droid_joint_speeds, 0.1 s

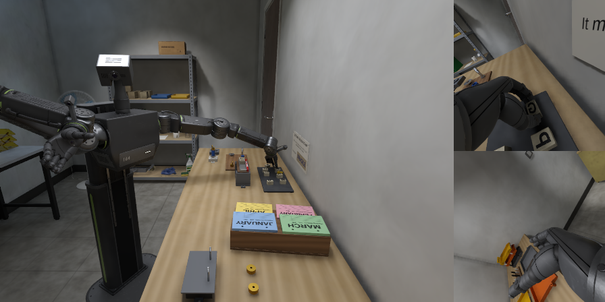R joints 20 128 -10 142 -138 76 35, 437 -428 408, 99 -15 2, -13 -92 -38, 81, tips 13 -10 103, 18 89 104, 3 90 105, -11 90 102, -24 88 86. L joints 81 50 -111 32 68 -71 126, 532 670 31, 25 18 -95, 59 -80 0, 25, tips 13 -20 104, 20 -58 105, 6 -58 105, -8 -34 53, -18 -33 48. Torso joints 686. Base. Camera 1015 -708 566, -49 82 -29, 86 52 0

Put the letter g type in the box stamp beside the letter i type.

[0.00, 0.00, 0.00, 0.00, 0.00, 0.00, 0.00, 0.00, 0.000, 0.000, 0.000, 0.000, 0.000, 0.000, 0.000, 0.000, 0.000, 0.000, 0.000, 0.000, 0.000, 0.000, 0.000, 0.13, 0.12, -0.02, 0.22, -0.07, -0.10, 0.05, 0.87, 0.000, 0.017, 0.005, -0.001, -0.009, 0.001, -0.007, -0.010, 0.007, 0.000, 0.000, -0.016, 0.004, 0.000, -0.012, 0.000, 0.000, 0.000, 0.00]
